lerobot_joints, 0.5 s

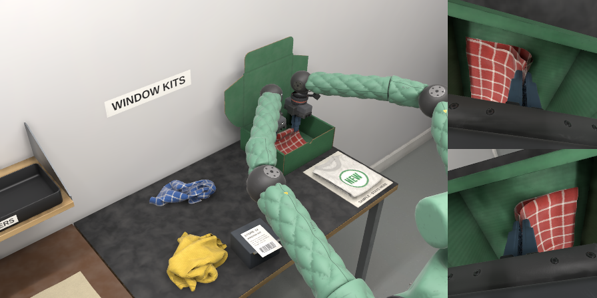R joints -64 141 56 70 119 -80 -68, 958 -376 70, -1 9 -100, -100 -2 1, 3. L joints 101 -8 -99 41 109 -87 -40, 957 -248 71, -1 -9 -100, 100 1 -1, 3. Torso joints 426. Base. Camera -201 910 1223, 63 -50 -59, -63 -78 -2
{"right_j1.pos": -64.5, "right_j2.pos": 141.5, "right_j3.pos": 56.1, "right_j4.pos": 69.6, "right_j5.pos": 119.2, "right_j6.pos": -79.6, "right_j7.pos": -68.4, "right_grip.pos": 3, "left_j1.pos": 101.1, "left_j2.pos": -8.5, "left_j3.pos": -99.5, "left_j4.pos": 41.2, "left_j5.pos": 108.7, "left_j6.pos": -86.9, "left_j7.pos": -40.3, "left_grip.pos": 3, "t1.pos": 426.0, "forward.pos": 0.0, "left.pos": 0.0, "turn_left.pos": 0.0}

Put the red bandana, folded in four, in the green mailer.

{"right_j1.pos": -64.9, "right_j2.pos": 144.0, "right_j3.pos": 52.2, "right_j4.pos": 66.7, "right_j5.pos": 122.1, "right_j6.pos": -76.6, "right_j7.pos": -70.7, "right_grip.pos": 5, "left_j1.pos": 99.2, "left_j2.pos": -10.5, "left_j3.pos": -100.0, "left_j4.pos": 36.2, "left_j5.pos": 107.8, "left_j6.pos": -86.4, "left_j7.pos": -43.3, "left_grip.pos": 0, "t1.pos": 426.7, "forward.pos": 0.0, "left.pos": 0.0, "turn_left.pos": 0.0}
